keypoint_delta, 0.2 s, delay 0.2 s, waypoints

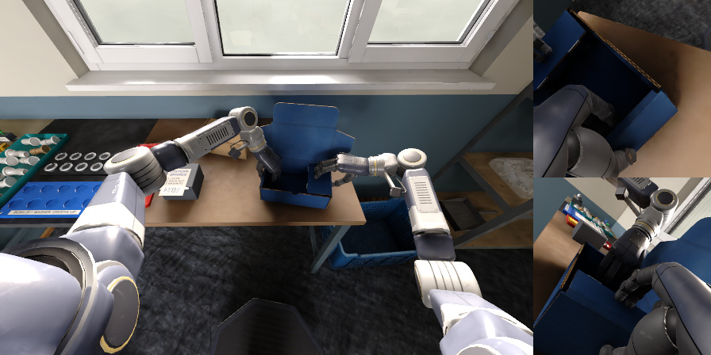R 199 505 412, -53 84 13, -81 -55 20, 53, tips 15 13 124, 24 81 125, 6 81 125, -10 40 66, -22 39 60. L -3 545 444, -15 99 5, -91 -16 38, 3, tips 14 -35 124, 20 -55 124, 2 -51 123, -10 -44 55, -22 -42 51. Base. Head 10 50. Camera 576, 0 77 64, 100 0 0

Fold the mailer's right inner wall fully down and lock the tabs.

R499505501496498499502504495t500501500i500499500m500498500r500500500l500500500 L499501500507501499499499503t497461478i500516493m503508495r500500501l501500500 B500500501 E500500
